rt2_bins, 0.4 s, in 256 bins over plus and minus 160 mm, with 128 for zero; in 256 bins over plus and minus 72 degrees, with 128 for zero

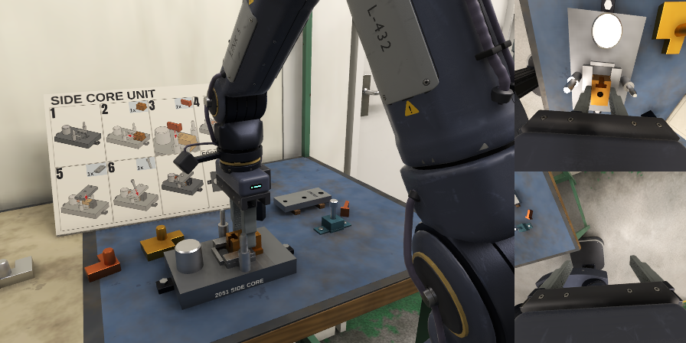R 394 -208 310, 0 0 -100, 0 -100 0, 110. L 388 351 59, 0 0 -100, 98 19 0, 32. Base. Camera -128 448 363, 91 -22 -35, -24 -97 -3

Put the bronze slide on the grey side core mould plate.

0 128 128 128 128 128 128 0 127 135 128 128 128 128 252 128 128 128
